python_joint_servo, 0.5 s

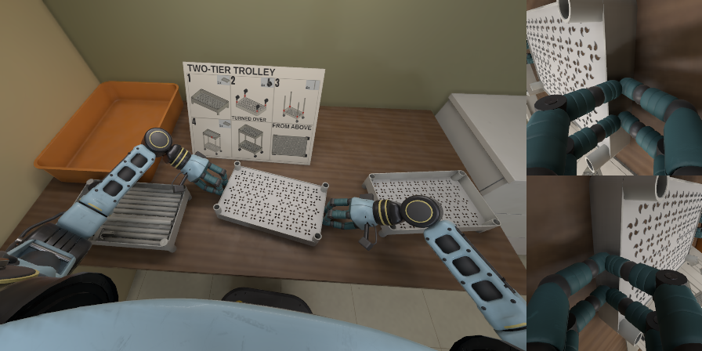R joints -7 47 -16 117 81 -62 -61, 382 -135 36, 15 73 -67, 9 66 74, 0, tips 19 -10 133, 19 -1 126, -19 -2 128, -19 -11 133. L joints 17 41 -22 90 91 -85 -85, 433 179 35, -10 -74 -67, 13 66 -74, 0, tips 19 11 131, 19 -1 125, -19 -1 124, -19 11 130. Torso joints 641. Base. Head 8 56. Camera 122 10 589, 55 8 -83, 14 -99 0
right.servo_j([-0.119, 0.815, -0.271, 2.044, 1.412, -1.084, -1.063])
right.gripper.move(0.000)
right.move_thumb(0.019, -0.010, 0.133)
right.move_index(0.019, -0.001, 0.126)
right.move_middle(-0.019, -0.002, 0.128)
right.move_ring(-0.019, -0.011, 0.133)
left.servo_j([0.294, 0.718, -0.384, 1.573, 1.596, -1.482, -1.482])
left.gripper.move(0.000)
left.move_thumb(0.019, 0.011, 0.131)
left.move_index(0.019, -0.001, 0.125)
left.move_middle(-0.019, -0.001, 0.124)
left.move_ring(-0.019, 0.011, 0.130)
torso.move(0.641)
base.move(0.000, 0.000, 0.000)
head.move(0.140, 0.977)

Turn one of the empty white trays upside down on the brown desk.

right.servo_j([-0.174, 0.869, -0.197, 2.062, 1.483, -1.090, -1.098])
right.gripper.move(0.013)
right.move_thumb(0.019, -0.015, 0.131)
right.move_index(0.019, 0.014, 0.131)
right.move_middle(-0.019, 0.015, 0.130)
right.move_ring(-0.019, -0.014, 0.131)
left.servo_j([0.295, 0.751, -0.354, 1.562, 1.625, -1.508, -1.509])
left.gripper.move(0.022)
left.move_thumb(0.019, 0.019, 0.132)
left.move_index(0.019, -0.018, 0.131)
left.move_middle(-0.019, -0.018, 0.131)
left.move_ring(-0.019, 0.019, 0.131)
